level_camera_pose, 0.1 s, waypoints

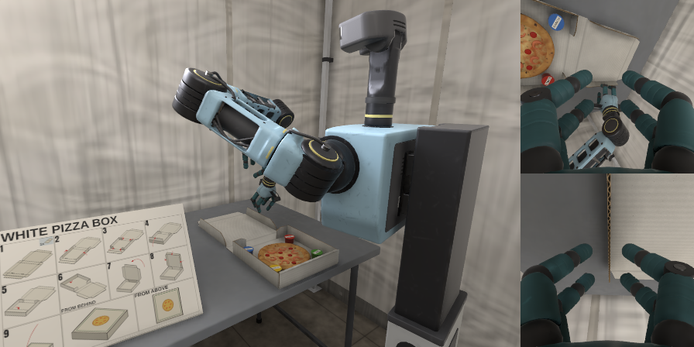R 11 465 1320, -21 91 37, -82 4 -57, 29, tips 19 -22 131, 19 23 131, -19 23 131, -19 -23 131. L -17 214 994, -32 82 47, -71 -54 45, 29, tips 18 23 131, 19 -23 131, -19 -23 131, -19 23 131. Base. Camera 548, 0 23 97, 100 -1 0
R503616580479591537418504443029t500500500i500500500m500500500r500500500 L496554499468582547429446545029t500500500i500500500m500500500r500500500 B500500500

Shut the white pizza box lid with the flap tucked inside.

R502617580480591536418504442029 L495554499467582547428446544029 B492497511
